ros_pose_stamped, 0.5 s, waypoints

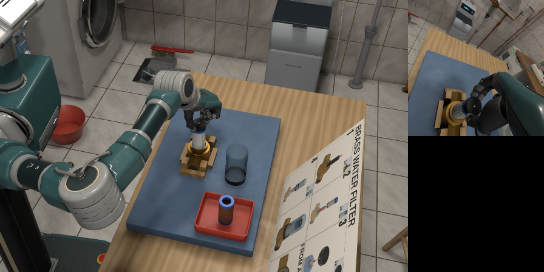R 489 92 164, 1 0 -100, 51 86 1, 30, tips 15 24 124, 24 69 125, 6 69 125, -10 40 65, -21 39 58. Camera 628 -849 1061, -9 70 -70, 99 15 1
pose: {position: {x: 0.4890, y: 0.0920, z: 0.1640}, orientation: {x: 0.264, y: 0.965, z: 0.003, w: 0.003}}
gripper: {position: 0.0301}
thumb: {thumb_x: 0.0151, thumb_y: 0.0239, thumb_z: 0.1243}
index: {index_x: 0.0237, index_y: 0.0689, index_z: 0.1254}
middle: {middle_x: 0.0062, middle_y: 0.0691, middle_z: 0.1253}
ring: {ring_x: -0.0097, ring_y: 0.0402, ring_z: 0.0652}
little: {little_x: -0.0214, little_y: 0.0390, little_z: 0.0584}

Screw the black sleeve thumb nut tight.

pose: {position: {x: 0.4875, y: 0.0921, z: 0.1630}, orientation: {x: 0.543, y: 0.840, z: -0.002, w: -0.002}}
gripper: {position: 0.0130}
thumb: {thumb_x: 0.0190, thumb_y: 0.0618, thumb_z: 0.1090}
index: {index_x: 0.0208, index_y: 0.0485, index_z: 0.1191}
middle: {middle_x: 0.0051, middle_y: 0.0505, middle_z: 0.1177}
ring: {ring_x: -0.0096, ring_y: 0.0401, ring_z: 0.0594}
little: {little_x: -0.0203, little_y: 0.0400, little_z: 0.0541}
